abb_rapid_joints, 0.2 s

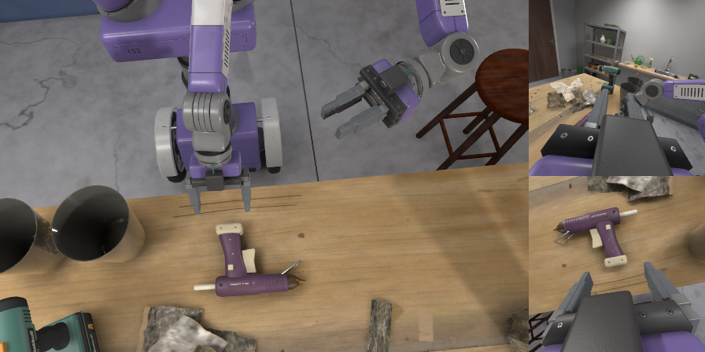R joints -67 91 -72 84 73 39 -9, 574 83 116, 48 -2 -88, -5 -100 0, 94. L joints 69 49 57 81 35 69 -111, 527 297 348, 42 -91 -1, -91 -42 0, 32. Torso joints 332. Camera 815 172 864, -37 1 -93, 9 100 -3
T_ROB_R: MoveAbsJ [-67.4,90.7,-71.8,83.9,72.8,38.8,-9.4], vmax, fine, tool0;
T_ROB_R: g_MoveTo 94.0;
T_ROB_L: MoveAbsJ [69.3,49.3,56.8,80.8,34.9,68.6,-111.4], vmax, fine, tool0;
T_ROB_L: g_MoveTo 31.6;
Set_torso [332.0];

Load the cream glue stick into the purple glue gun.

T_ROB_R: MoveAbsJ [-69.3,88.4,-73.0,85.8,70.9,40.3,-9.0], vmax, fine, tool0;
T_ROB_L: MoveAbsJ [69.2,49.3,56.8,80.7,34.9,68.6,-111.3], vmax, fine, tool0;
